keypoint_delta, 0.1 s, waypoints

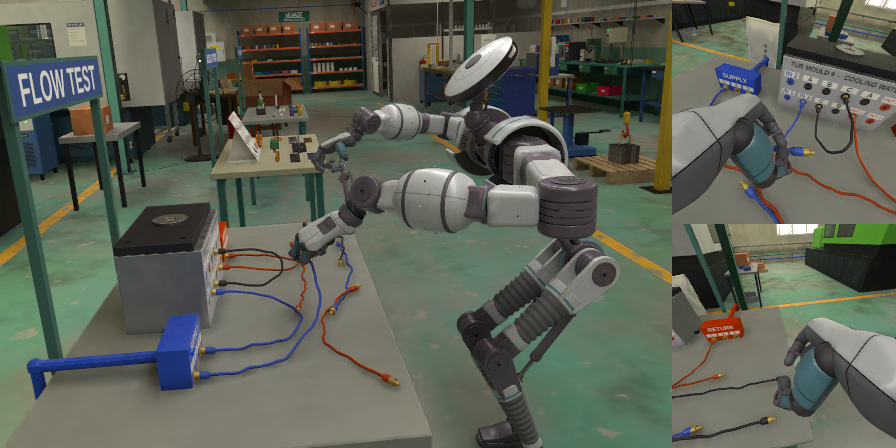R -53 467 2282, -18 84 -52, -94 0 33, 10, tips 24 37 133, 26 80 135, 9 54 93. L -99 532 1518, -28 79 54, 81 -11 58, 0, tips 24 -47 134, 28 -66 136, 9 -56 79. Base. Camera 667, -1 28 96, 100 5 0

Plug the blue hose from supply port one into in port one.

R500500501504499497495500500t500500499i500500500m500500501 L490501494472496493473499479t502484491i503516489m500500500 B500500500
